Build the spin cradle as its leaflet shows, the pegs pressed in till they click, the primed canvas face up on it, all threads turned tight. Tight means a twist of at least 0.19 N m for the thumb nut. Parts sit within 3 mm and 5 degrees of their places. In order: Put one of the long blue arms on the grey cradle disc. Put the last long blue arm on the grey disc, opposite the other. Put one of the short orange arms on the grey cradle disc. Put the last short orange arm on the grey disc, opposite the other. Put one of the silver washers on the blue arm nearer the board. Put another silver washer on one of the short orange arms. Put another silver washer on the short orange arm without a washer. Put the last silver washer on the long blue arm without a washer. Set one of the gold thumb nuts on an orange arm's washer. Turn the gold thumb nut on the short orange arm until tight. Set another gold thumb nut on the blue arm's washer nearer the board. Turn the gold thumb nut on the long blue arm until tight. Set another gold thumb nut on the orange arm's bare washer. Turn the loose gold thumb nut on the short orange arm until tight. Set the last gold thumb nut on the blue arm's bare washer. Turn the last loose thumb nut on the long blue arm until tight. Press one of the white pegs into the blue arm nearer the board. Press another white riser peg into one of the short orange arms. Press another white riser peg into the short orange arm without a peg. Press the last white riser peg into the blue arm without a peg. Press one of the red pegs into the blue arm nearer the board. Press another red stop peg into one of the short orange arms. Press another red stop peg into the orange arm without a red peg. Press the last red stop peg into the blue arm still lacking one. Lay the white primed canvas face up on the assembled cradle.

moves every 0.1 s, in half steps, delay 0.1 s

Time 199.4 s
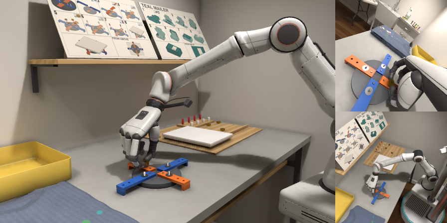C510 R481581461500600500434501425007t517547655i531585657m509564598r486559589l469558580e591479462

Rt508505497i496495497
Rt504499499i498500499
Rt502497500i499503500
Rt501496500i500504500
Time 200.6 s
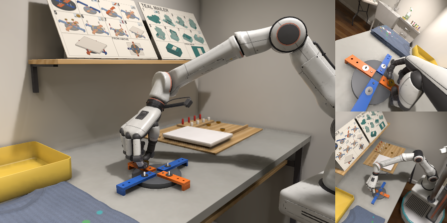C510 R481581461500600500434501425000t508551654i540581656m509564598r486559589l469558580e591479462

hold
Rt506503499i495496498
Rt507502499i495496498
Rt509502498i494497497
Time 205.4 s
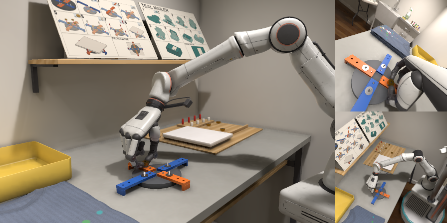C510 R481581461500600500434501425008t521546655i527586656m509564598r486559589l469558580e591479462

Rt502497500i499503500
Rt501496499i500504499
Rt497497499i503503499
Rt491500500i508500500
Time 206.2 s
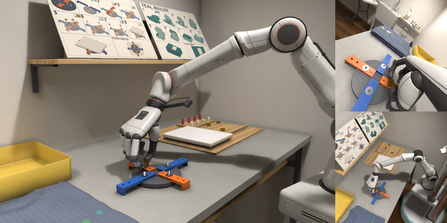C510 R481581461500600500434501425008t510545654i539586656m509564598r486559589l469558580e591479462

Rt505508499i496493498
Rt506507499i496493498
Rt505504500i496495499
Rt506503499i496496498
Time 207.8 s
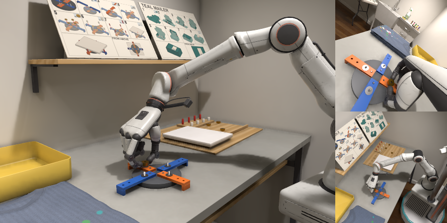C510 R481582461500600500434501425014t523542654i526589656m509564598r486559589l469558580e591479462

Rt486506500i514494500
Rt490507500i509493500
Rt497507500i503493500
Rt503507499i497493498
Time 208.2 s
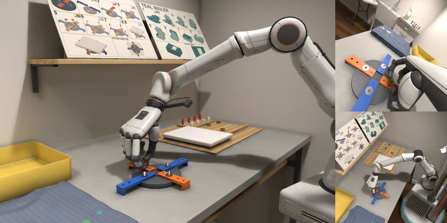C510 R481581461500600500434501425004t508548654i541583656m509564598r486559589l469558580e591479462

Rt505507499i495493498
Rt506505499
Rt505504499i496495498
Rt506503498i496495497
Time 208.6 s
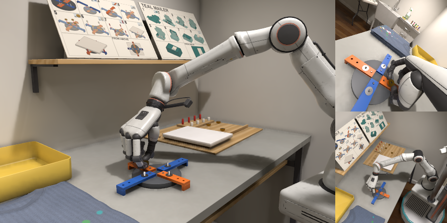C510 R481581461500600500434501425000t510551655i539581657m509564598r486559589l469558580e591479462

Rt506503498i495496497
Rt508502498i495496497
Rt508503498i495496497
Rt508503498i495496497
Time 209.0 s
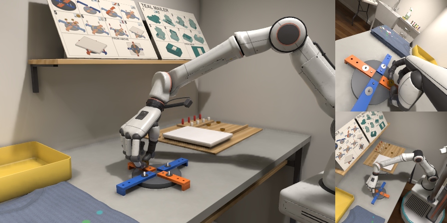C510 R481581461500600500434501425003t512549655i536583657m509564598r486559589l469558580e591479462

Rt508504498
Ri496495497
Rt502499499i498500499
Rt500496499i500503499
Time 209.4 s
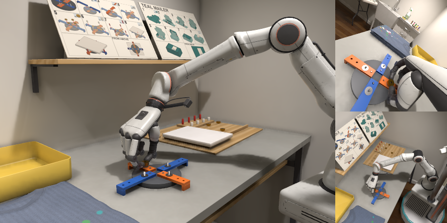C510 R481581461500600500434501425007t517547655i531585657m509564598r486559589l469558580e591479462

Rt500496499i502503499
Rt497498500i504501500
Rt494501500i507498500
R502498499t491505500i509496500
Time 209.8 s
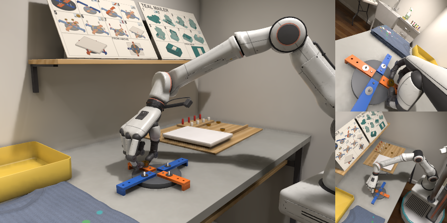C510 R481581461500600500434501425012t517543654i532589656m509564598r486559589l469558580e591479462

Rt492506500i507495500
Rt496506500i502495500
Rt502506500i498494499
Rt505507499i495493498
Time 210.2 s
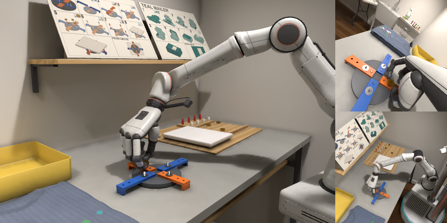C510 R481581461500600500434501425002t507550654i541582656m509564598r486559589l469558580e591479462

Rt506505499
hold
Rt505504499i497495498
hold
Rt505503499
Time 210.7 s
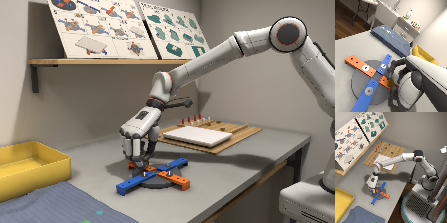C510 R481581461500600500434500425000t510551655i539581657m509564598r486559589l469558580e591479462

Ri496496497
hold
hold
Rt505504498
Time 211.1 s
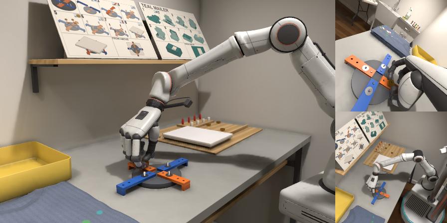C510 R481581461500600500434501425001t511550655i537582656m509564598r486559589l469558580e591479462

Rt504505498
Rt502502498i499497498
Rt499498499i501501499
Rt498496500i503503500
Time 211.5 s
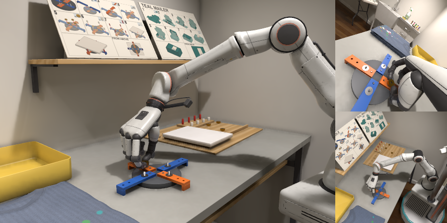C510 R481582461500600500434501425003t510549654i538582656m509564598r486559589l469558580e591479462

Rt500496500i500504500
Rt505494500i495505500
Rt511494500i490505500
Rt512496500i489504500
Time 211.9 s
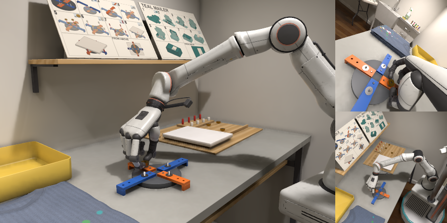C510 R481581461500600500434501425012t516543654i533589656m509564598r486559589l469558580e591479462

Rt498501500i501500500
Rt502501500i498501500m500499505r500499502l500499501
Rt505500500i496502500m500499507r500498505l500500502
Rt507502500i494501500m500499506l501497505
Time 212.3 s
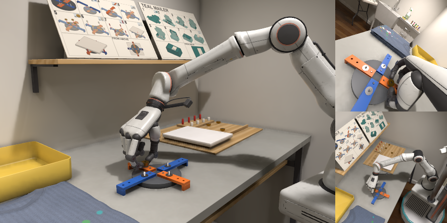C510 R481581461500600500434501425013t522542654i527591656m509563603r486557591l469558581e591479462

Rt503505500i498496500l501498504
hold
Rt500499500i500495500
Rt500499500i499500500
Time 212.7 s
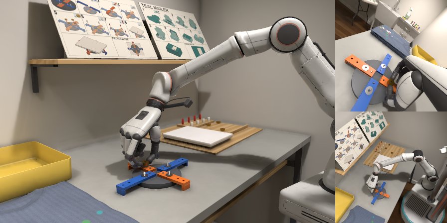C510 R481581461500600500434500425010t524544655i525588657m509562605r486557594l470556585e591479462

Rt500502499i500498499m500500498r500501498l501500499
Rt501505498i501497498m500499495r500500496l501500496
Rr500500496
Rt501505499i501496499m500500495r500500496l501501496
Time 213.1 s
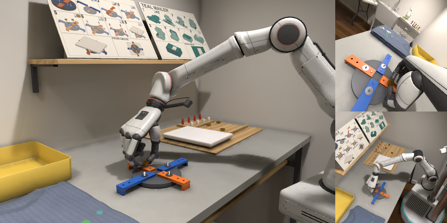C510 R481582461500600500434501425009t524544654i525587656m509562602r486557591l470556582e591479462

Rm500500495r500500496l501501496
Rm500500496r500501496
Rm500500496r500501496l500501497
Rm500500496r500501496l500501497
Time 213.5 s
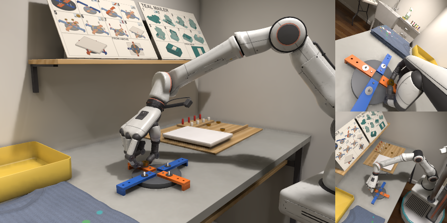C510 R481581461500600500434500425009t524544655i526587656m509561595r486557585l470557577e591479462

Rm500500496r499501496l500501497
Rm500501496r499501497l500501497
hold
Rm500502498r500502498l500501498
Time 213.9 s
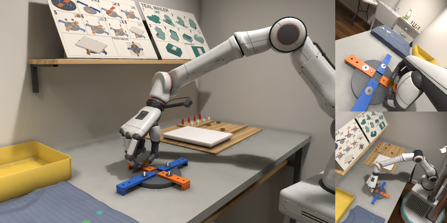C510 R481581461500600500434500425010t524544655i526587656m509563590r486559581l469559573e591479462

hold
hold
Rr499502499
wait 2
Rm500500501r500499501l500500501
Rt500497500i500503500m500500503r500499502l500499502
Rt499495500i500505500m500499504r500499503l501499503
Rt495496500i504504500m500499504r500499503l501499503
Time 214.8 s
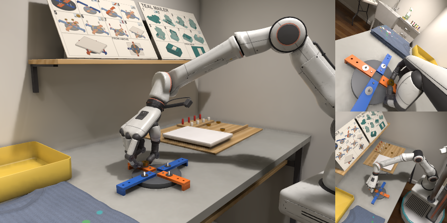C510 R481581461500600500434500425014t524542655i526589656m509563592r486560582l469559574e591479462

Rt490500500i510500500m500500503r500499503
Rt486505500i513495500m500500502l501500502
Rt488506500i511494500m500500502r500500502
Rt495507500i505494500m500500502r500500502l501500502
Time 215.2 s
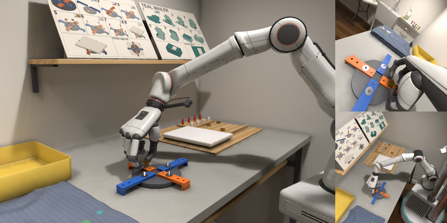C510 R481582461500600500434501425009t509544655i540587657m509563596r486559585l469558577e591479462

Rt501507499i499494499m500500502
Rt505508499i496492498r500500501
Rt506505499i496494498m500500501r500500501
Ri496496498l500500501
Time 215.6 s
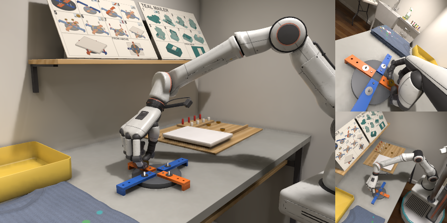C510 R481581461500600500434501425000t510550655i539581656m509563598r486559587l469558578e591479462

Rt506502499i496497498m500500501
Rt507502499i495497498
Rt508502499i494498498
Rt509502498i493498498r500500501
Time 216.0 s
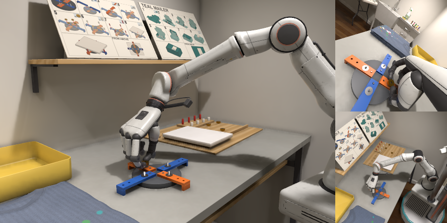C510 R481581461500600500434501425005t514548655i534584657m509563598r486559587l469558579e591479462

Rt510503498i493497498
Rt510504497i494496497
Rt509505498
Rt505499500i498501500m500500501
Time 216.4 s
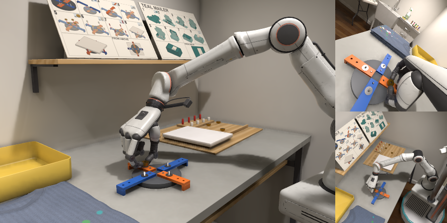C510 R481582461500600500434501425008t522545655i526586657m509563598r486559588l469558579e591479462

Rt503496500i500503500
Rt502495499i500505500
Rt498496500i501503500
Rt491499500i507501500
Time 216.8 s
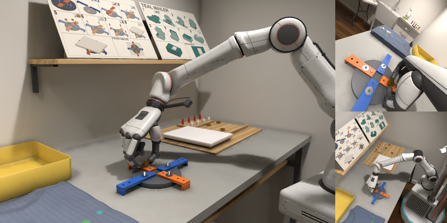C510 R481582461500600500434501425016t526540655i525591657m509563599r486559588l469558579e591479462

Rt486503500i513497500
Rt485506500i514494500
Rt491507500i509494500
Rt498507499i501493499
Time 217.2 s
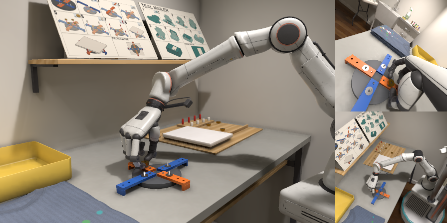C510 R481581461500600500434501425008t509545655i541586657m509563599r486559588l469558579e591479462

Rt503508499i496493498
Rt505507499i495493498
Rt505504499i496495498
Rt505503499i496496498
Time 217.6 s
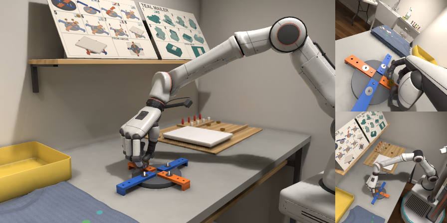C510 R481581461500600500434501425001t510550655i539582657m509563599r486559588l469558579e591479462

Rt507502499i496497498
Rt508502498i494497497
Rt509502498i493497497
Rt509502498i493497498
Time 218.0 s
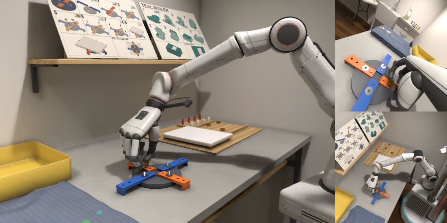C510 R481581461500600500434501425005t515548655i534584657m509563599r486559588l469558579e591479462

Rt509503498i494496498
Rt508504498
Rt507505498i498495498
Rt503498500i499502500
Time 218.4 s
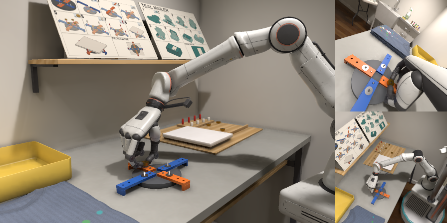C510 R481582461500600500434501425008t524545655i526586657m509563599r486559588l469558579e591479462

Rt502495500i499505500
R504498498t500495500i499505500
Rt494497500i504503500
Rt487501500i511499500
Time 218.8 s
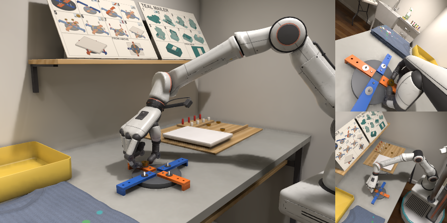C510 R481582461500600500434501425015t526540655i525591657m509563599r486559588l469558579e591479462

Rt484505500i515495500
Rt488507500i511493500
Rt495507499i504493499
Rt502507499i498493498
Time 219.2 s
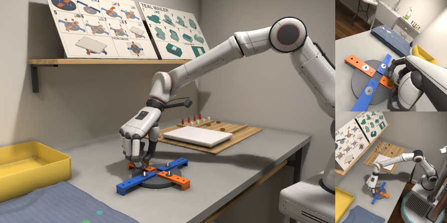C510 R481582461500600500434501425007t508546655i541585657m509563599r486559588l469558579e591479462

Rt505508499i495493498
Rt506505499
Rt505503499
Rt506502499i496497498
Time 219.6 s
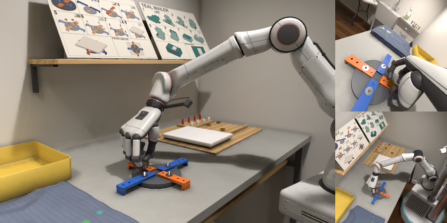C510 R481582461500600500434501425000t511551655i538582657m509563599r486559588l469558579e591479462

Rt507501499i495498498
Rt508501498i494498497
Rt509502498i493497497
Rt509503498i493497498
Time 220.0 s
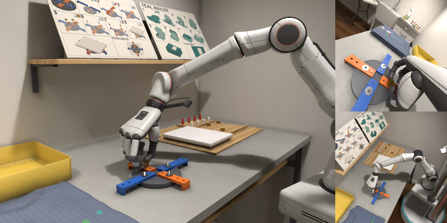C510 R481582461500600500434501425005t516547655i533584656m509563599r486559588l469558579e591479462

Rt509504498i495496498
Rt508505498
Rt504499500i499501500
Rt502496500i499504500
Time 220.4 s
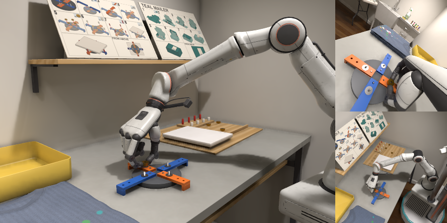C510 R481582462500600500434501425009t525545655i526586657m509563599r486559588l469558579e591479462

Rt501495500i499505500
Rt497496500i502504500
Rt490499500i508501500
Rt485504500i514496500
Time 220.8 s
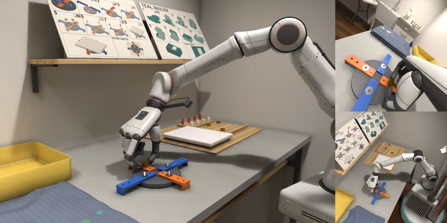C510 R481582461500600500434501425016t521540655i528591657m509563599r486559588l469558579e591479462

Rt485506500i513494500
Rt492507499i507493499
Rt500507499i500493499
Rt505508499i496493498
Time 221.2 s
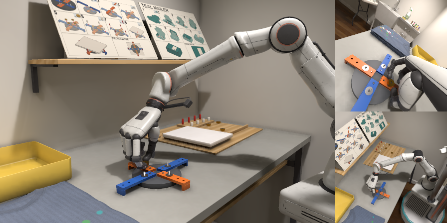C510 R481582461500600500434501425004t508548654i541583656m509563599r486559588l469558579e591479462

Rt505507499i495494498
Rt505503500
Rt505502499i496497498
Rt507501499i496497498
